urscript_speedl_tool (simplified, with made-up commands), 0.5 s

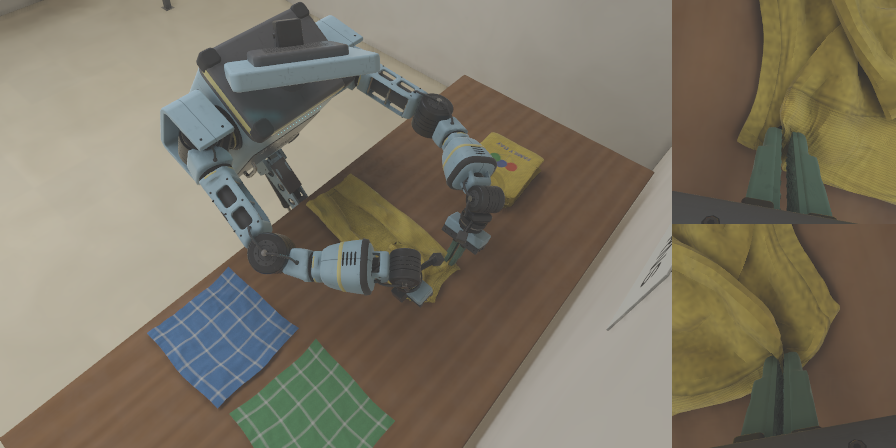R 237 1104 623, 24 95 21, 69 -2 -73, 3. L 356 1104 736, -23 95 -23, -69 1 72, 6. Base. Camera 1903, 3 79 61, 100 -4 0

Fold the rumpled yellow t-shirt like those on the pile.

right: speedl(in_tool([0.041, -0.028, -0.128, -0.17, 0.05, 0.00]), a=5)
right: rq_move(255)
left: speedl(in_tool([0.036, 0.029, -0.117, 0.16, 0.05, -0.01]), a=5)
left: rq_move(242)
set_base([0.000, 0.000, 0.000])
